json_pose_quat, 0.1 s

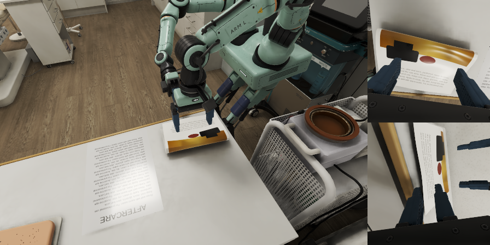R 408 245 820, 1 95 -32, 1 32 95, 24. L 411 394 873, 0 7 -100, 100 -7 0, 94. Camera 553 759 1308, -20 -64 -74, -95 33 -3
{"right": {"position": [0.408, 0.245, 0.820], "rotation": [0.001, 0.005, 0.814, 0.581], "gripper": 0.024}, "left": {"position": [0.411, 0.394, 0.873], "rotation": [0.024, -0.730, -0.683, -0.024], "gripper": 0.094}}

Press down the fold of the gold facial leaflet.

{"right": {"position": [0.409, 0.275, 0.830], "rotation": [0.001, -0.001, 0.823, 0.569], "gripper": 0.000}, "left": {"position": [0.411, 0.408, 0.857], "rotation": [0.015, -0.730, -0.683, -0.011]}}
